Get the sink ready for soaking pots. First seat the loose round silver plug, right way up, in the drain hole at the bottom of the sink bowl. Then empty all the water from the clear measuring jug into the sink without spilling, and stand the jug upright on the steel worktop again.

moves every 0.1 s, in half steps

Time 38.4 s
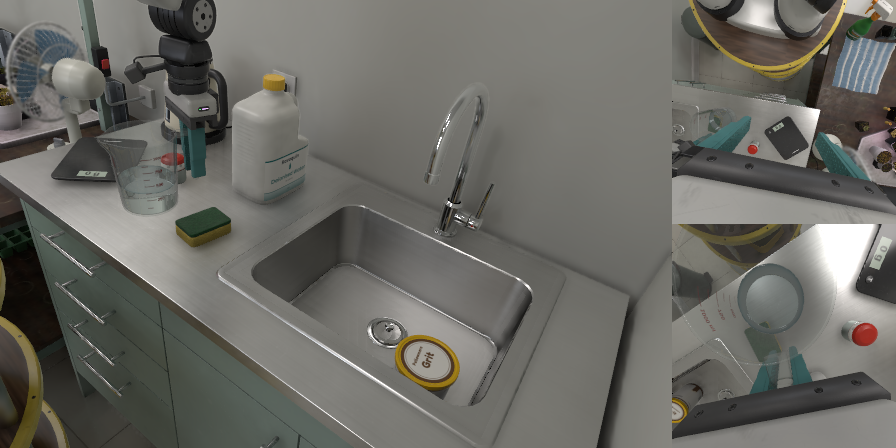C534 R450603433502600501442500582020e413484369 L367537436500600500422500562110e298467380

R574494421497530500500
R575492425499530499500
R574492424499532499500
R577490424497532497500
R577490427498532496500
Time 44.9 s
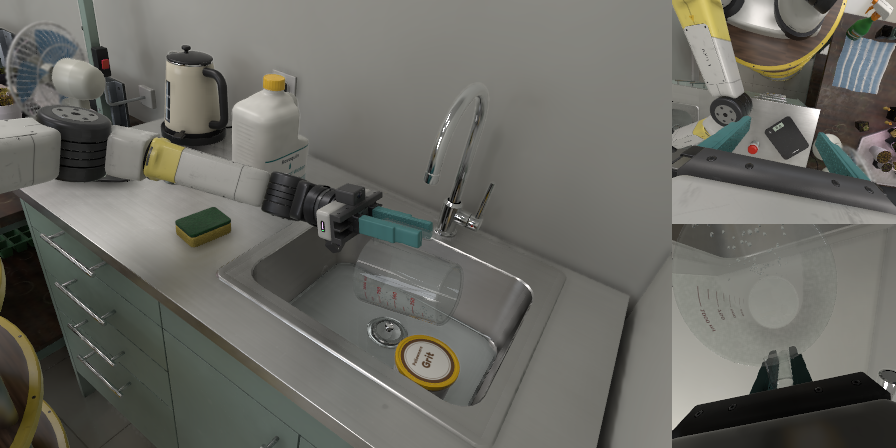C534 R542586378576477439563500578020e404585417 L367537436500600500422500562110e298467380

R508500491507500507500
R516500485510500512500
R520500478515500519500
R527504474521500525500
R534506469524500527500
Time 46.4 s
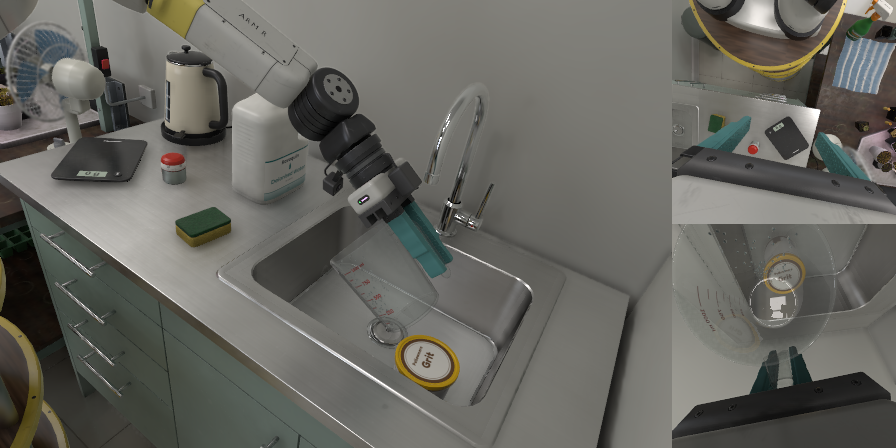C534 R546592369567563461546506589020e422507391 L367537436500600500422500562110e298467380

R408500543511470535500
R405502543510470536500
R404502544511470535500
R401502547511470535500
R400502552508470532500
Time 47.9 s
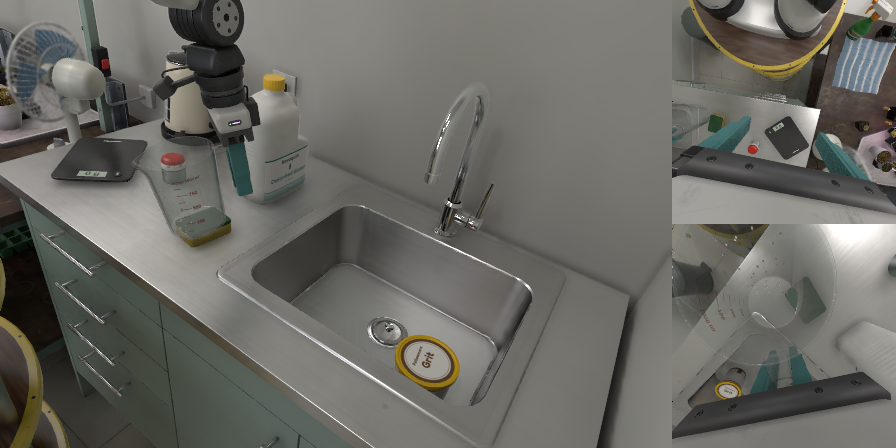C534 R470598417517599504459503591020e412479360 L367537436500600500422500562110e298467380

R420508568496474510500
R420508568496474510500
R422508566495474509500
R419508564493474510500
R419508564496474510500
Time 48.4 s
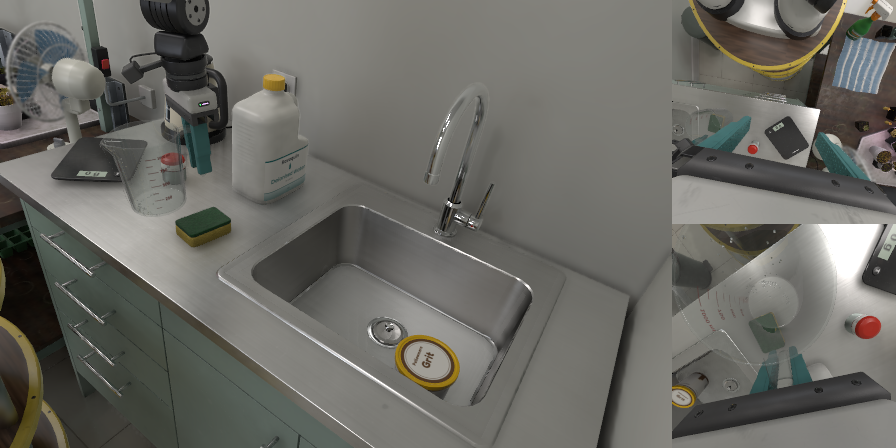C534 R448601436508600502437503578020e409483370 L367537436500600500422500562110e298467380

R423512559496476510500
R428516553496478510500
R443524543497482506500
R459536530499488504500
R476546514499494504500
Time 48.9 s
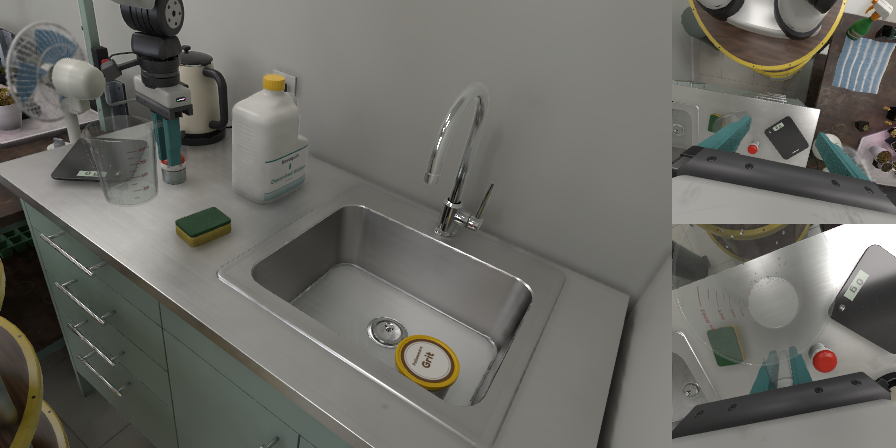C534 R431608450501600500423501564020e407489381 L367537436500600500422500562110e298467380

R492548503
R500536497
R501524496
R500514497
R497510497
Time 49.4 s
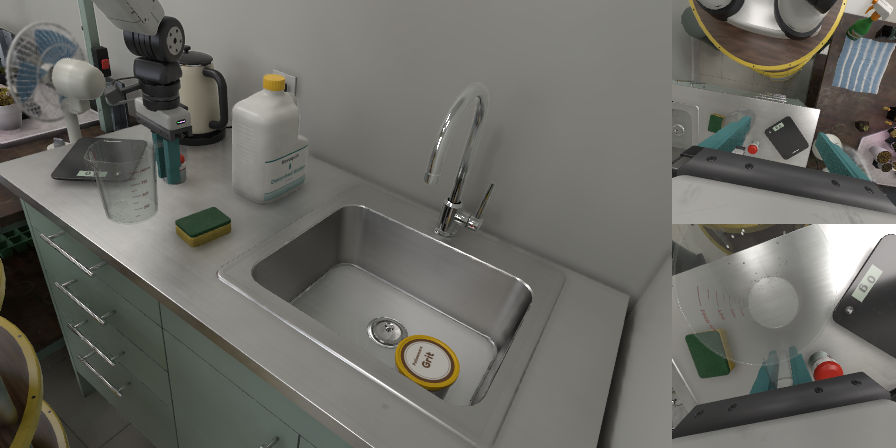C534 R430617451500600500423500564020e409493385 L367537436500600500422500562110e298467380

R499506499499498501500
R500504497500498500540
R500502497500500500500e510506501
hold
R500500497
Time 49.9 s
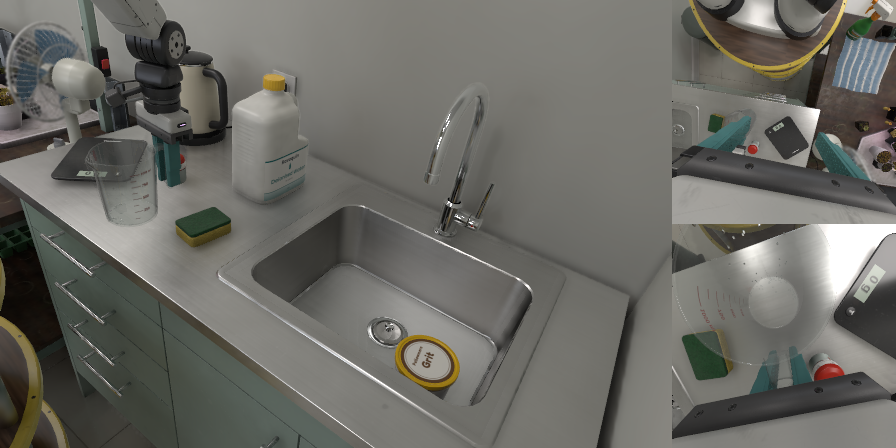C534 R430619451500600500423500563020e410494386 L367537436500600500422500562110e298467380

hold
hold
hold
hold
hold
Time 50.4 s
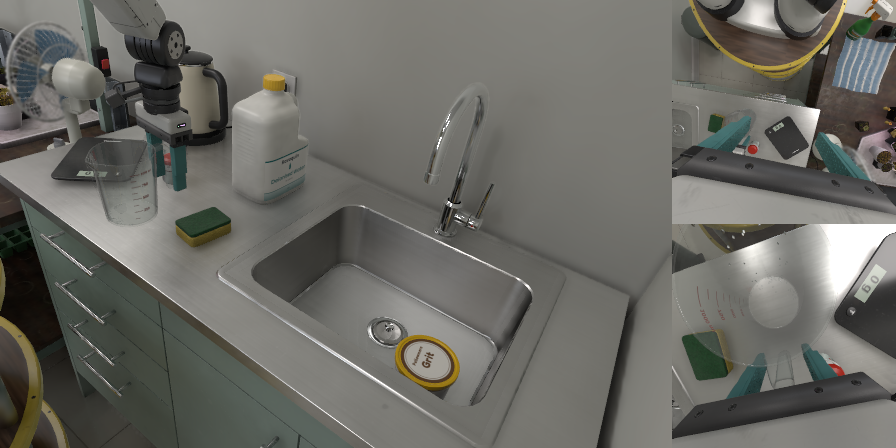C534 R430619451500600500423500563060e410494386 L367537436500600500422500562110e298467380

hold
hold
hold
hold
R500500500
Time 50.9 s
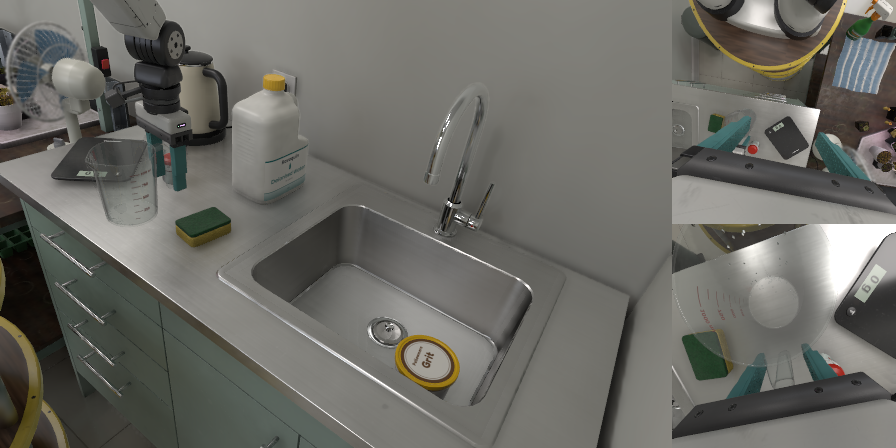C534 R430619451500600500423500563060e410494386 L367537436500600500422500562110e298467380

hold
hold
R500496497
R500490497
R500480497
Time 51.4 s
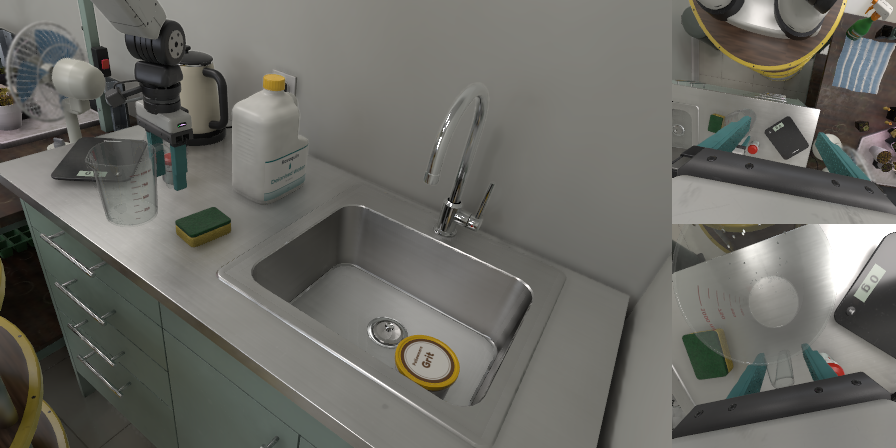C534 R430618451500600500423500563060e410494385 L367537436500600500422500562110e298467380

R499462499
R499442499
R499424499
R499412499
R498408496
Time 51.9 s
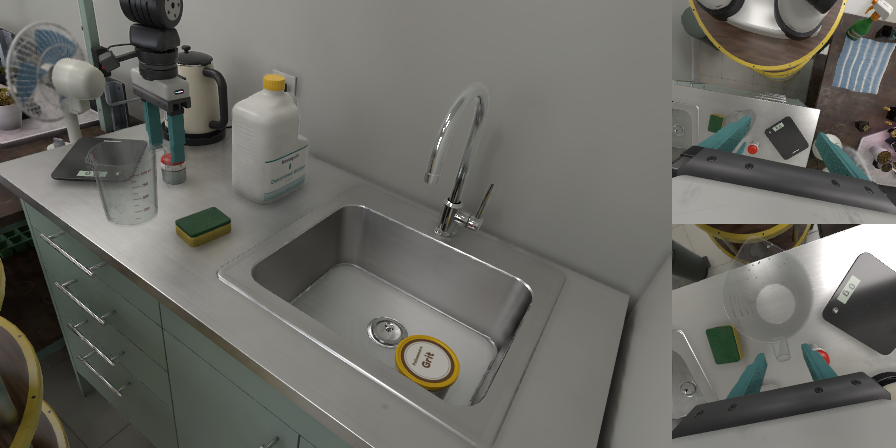C534 R430603451500600500423500563060e407487378 L367537436500600500422500562110e298467380

R497410492
R492424485
R491442478
R492462479
R494478486
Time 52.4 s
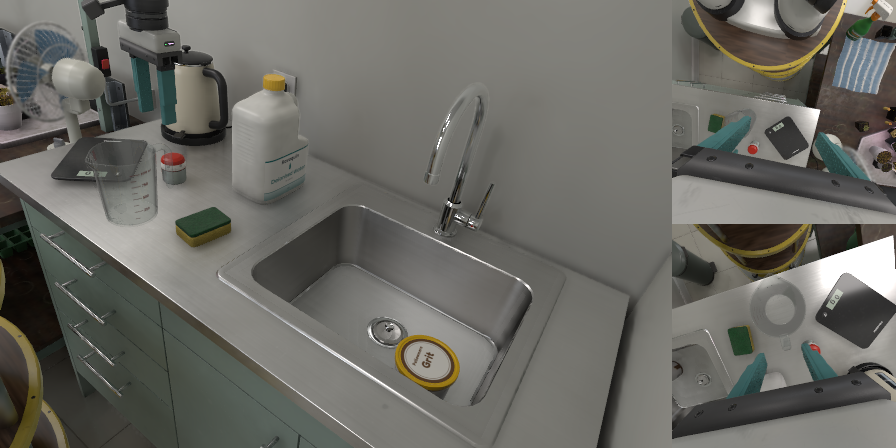C534 R428582447500600500423500563060e404480369 L367537436500600500422500562110e298467380

R497490492
hold
hold
hold
hold
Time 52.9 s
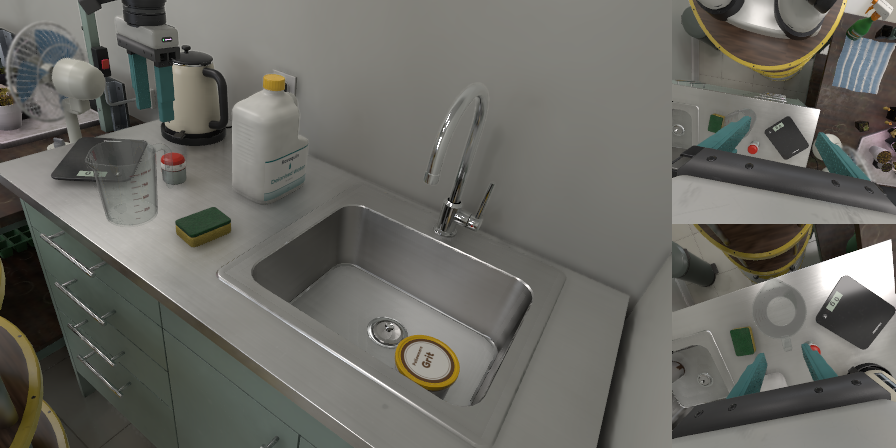C534 R428581446500600500423500563060e404480368 L367537436500600500422500562110e298467380

hold
hold
hold
hold
hold
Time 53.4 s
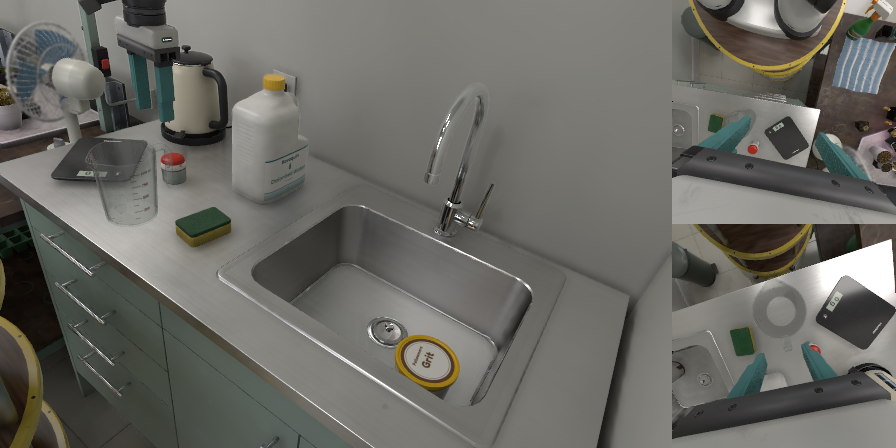C534 R428581446500600500423500563060e404480368 L367537436500600500422500562110e298467380

hold
hold
hold
hold
hold
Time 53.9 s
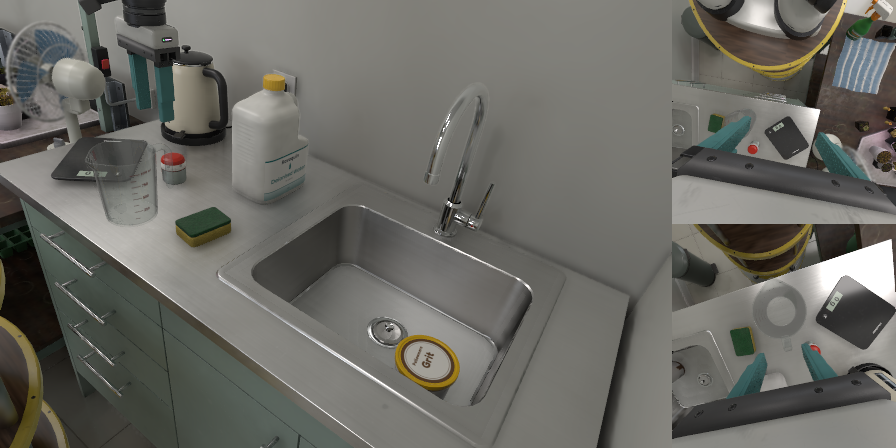C534 R428581446500600500423500563060e404480368 L367537436500600500422500562110e298467380

done
